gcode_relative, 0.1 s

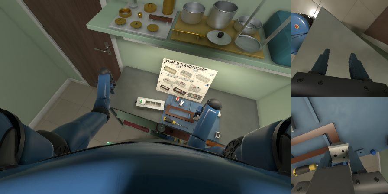R 360 -387 945, -1 -1 -100, -46 -89 1, 44. L 585 288 942, 0 0 -100, 99 15 0, 50. Base. Camera 94 1 1752, 47 1 -88, 2 -100 0

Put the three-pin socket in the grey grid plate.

T1 G91 G1 X9.0 Y25.3 Z0.3 A0.1 B-0.1 C-4.8 S29.8
